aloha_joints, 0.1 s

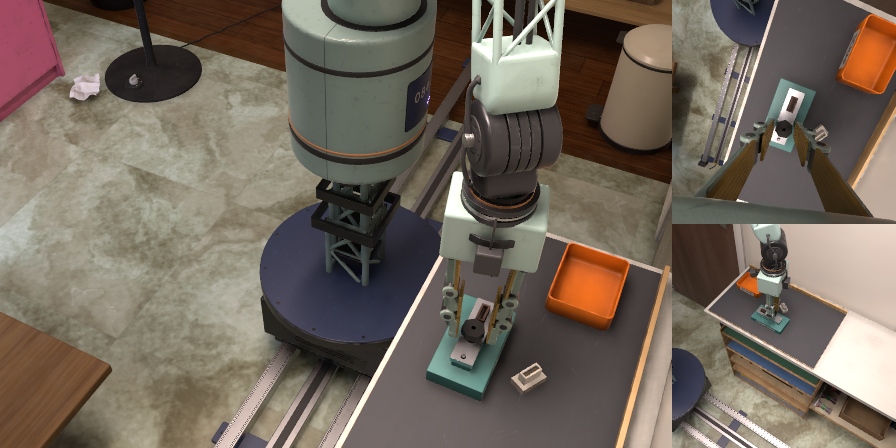R joints 53 41 121 0 18 -155, 423 -513 98, 0 0 -100, 98 22 0, 41. Torso joints 160. Base. Camera 546 -1182 976, -31 62 -72, 90 44 -1
[0.919, 0.712, 2.118, 0.006, 0.310, -2.713, 0.23, 0.160, 0.000, 0.000, 0.000]

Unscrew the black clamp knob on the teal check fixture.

[0.918, 0.711, 2.119, 0.004, 0.309, -2.362, 0.23, 0.160, 0.000, 0.000, 0.000]
